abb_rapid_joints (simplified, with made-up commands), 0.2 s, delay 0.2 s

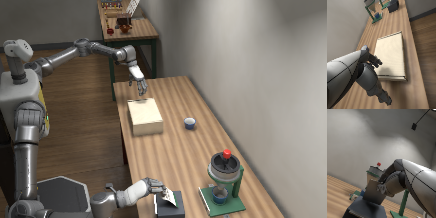R joints -16 51 35 88 -54 24 118, 510 -703 954, 84 1 -54, 54 -17 83, 0, tips 18 45 133, 25 57 135, 6 59 135, -12 56 130. L joints 84 53 -67 100 98 -67 -3, 666 103 958, -6 14 -99, -38 91 16, 99, tips 9 7 134, 25 -109 136, 7 -108 135, -12 -109 131. Torso joints 601. Base. Camera 220 -1410 1832, 33 77 -55, 92 -38 1
T_ROB_R: MoveAbsJ [-16.3,50.9,35.4,87.8,-54.4,24.1,117.9], v10, fine, tool0;
T_ROB_R: g_MoveTo 0.0;
T_ROB_R: Set_thumb [17.8,45.5,133.1];
T_ROB_R: Set_index [24.7,57.1,134.7];
T_ROB_R: Set_middle [6.2,59.1,134.8];
T_ROB_R: Set_ring [-11.7,55.6,130.1];
T_ROB_L: MoveAbsJ [84.2,53.5,-66.8,99.8,98.1,-66.7,-3.5], v10, fine, tool0;
T_ROB_L: g_MoveTo 99.4;
T_ROB_L: Set_thumb [9.2,7.0,133.8];
T_ROB_L: Set_index [24.9,-108.9,135.6];
T_ROB_L: Set_middle [6.5,-108.5,135.4];
T_ROB_L: Set_ring [-11.6,-108.7,131.0];
Set_torso [601.1];
Set_base [0.0,0.0,0.0];

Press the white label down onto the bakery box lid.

T_ROB_R: MoveAbsJ [-21.6,59.5,29.1,97.4,-56.8,9.8,130.2], v300, fine, tool0;
T_ROB_R: Set_thumb [14.8,53.5,130.1];
T_ROB_R: Set_index [22.8,50.0,132.1];
T_ROB_R: Set_middle [6.7,56.2,133.6];
T_ROB_R: Set_ring [-11.7,55.4,130.3];
T_ROB_L: g_MoveTo 99.1;
T_ROB_L: Set_thumb [9.7,6.9,133.9];
T_ROB_L: Set_index [25.4,-109.5,135.4];
T_ROB_L: Set_middle [6.5,-108.4,135.0];
T_ROB_L: Set_ring [-11.6,-108.9,131.0];
Set_base [-0.1,-0.1,0.0];
